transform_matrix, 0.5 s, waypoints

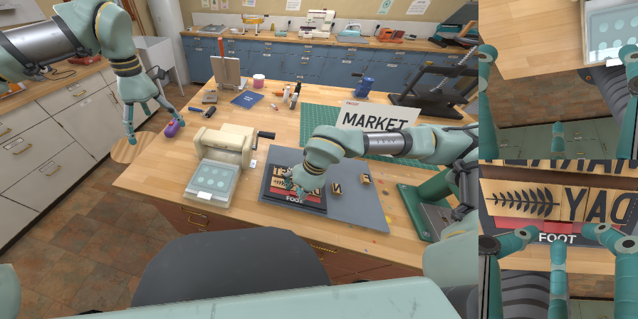R 364 -234 70, 4 -1 -100, -72 -69 -3, 38, tips 0 -34 147, 34 20 148, 7 -4 132. L 531 217 263, 0 0 -100, 0 -100 0, 142, tips 0 82 147, 71 -41 147, -71 -41 147. Base. Camera 105 -7 560, 66 -6 -75, -9 -100 0
right matrix: 0.692 -0.721 0.043 0.364 -0.721 -0.693 -0.006 -0.234 0.034 -0.027 -0.999 0.070; gripper: 0.038; thumb: 0.000 -0.034 0.147; index: 0.034 0.020 0.148; middle: 0.007 -0.004 0.132
left matrix: 1.000 0.000 -0.003 0.531 0.000 -1.000 0.000 0.217 -0.003 0.000 -1.000 0.263; gripper: 0.142; thumb: 0.000 0.082 0.147; index: 0.071 -0.041 0.147; middle: -0.071 -0.041 0.147
base: 0.000 0.000 0.000

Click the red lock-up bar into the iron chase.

right matrix: 0.693 -0.720 0.043 0.415 -0.720 -0.694 -0.005 -0.250 0.033 -0.027 -0.999 0.199; gripper: 0.035; thumb: 0.000 -0.035 0.147; index: 0.030 0.016 0.147
left matrix: 1.000 0.000 -0.003 0.531 0.000 -1.000 0.000 0.217 -0.003 0.000 -1.000 0.264
